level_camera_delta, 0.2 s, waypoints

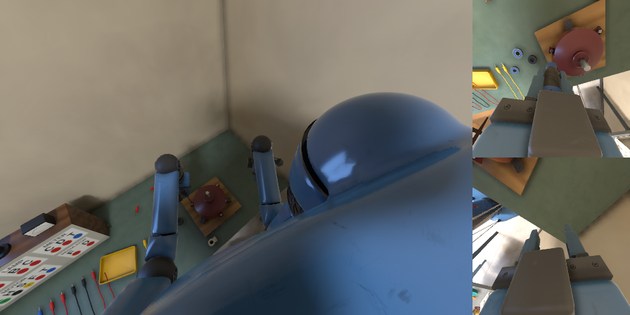R 96 750 417, 0 100 0, 4 0 100, 52. L -230 731 317, 1 100 0, 99 -1 13, 30. Base. Camera 951, 0 83 56, 100 0 0

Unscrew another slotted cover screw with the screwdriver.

R500500500 L498503501501600501490 B500500500
